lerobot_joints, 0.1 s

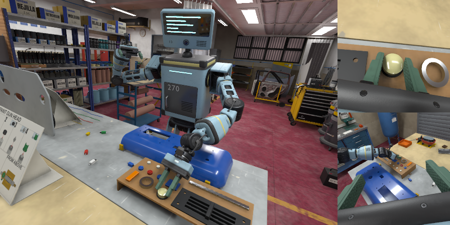R joints 58 61 4 135 -78 71 10, 345 -220 451, 57 77 -29, 81 -58 5, 110. L joints 80 31 -87 54 52 -27 -144, 735 284 21, 77 -11 -63, -13 -99 0, 36. Torso joints 508. Base. Camera 1153 510 479, -83 -46 -33, -50 86 8
{"right_j1.pos": 58.4, "right_j2.pos": 60.7, "right_j3.pos": 4.2, "right_j4.pos": 135.2, "right_j5.pos": -78.0, "right_j6.pos": 71.1, "right_j7.pos": 10.0, "right_grip.pos": 100, "left_j1.pos": 79.6, "left_j2.pos": 31.3, "left_j3.pos": -86.8, "left_j4.pos": 54.4, "left_j5.pos": 51.8, "left_j6.pos": -27.0, "left_j7.pos": -143.8, "left_grip.pos": 32, "t1.pos": 507.9, "forward.pos": 0.0, "left.pos": 0.0, "turn_left.pos": 0.0}

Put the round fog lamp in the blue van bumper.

{"right_j1.pos": 58.4, "right_j2.pos": 60.7, "right_j3.pos": 4.3, "right_j4.pos": 135.2, "right_j5.pos": -77.9, "right_j6.pos": 71.1, "right_j7.pos": 10.0, "right_grip.pos": 100, "left_j1.pos": 81.0, "left_j2.pos": 32.6, "left_j3.pos": -86.5, "left_j4.pos": 57.1, "left_j5.pos": 51.9, "left_j6.pos": -29.1, "left_j7.pos": -143.4, "left_grip.pos": 0, "t1.pos": 507.9, "forward.pos": 0.0, "left.pos": 0.2, "turn_left.pos": 0.0}
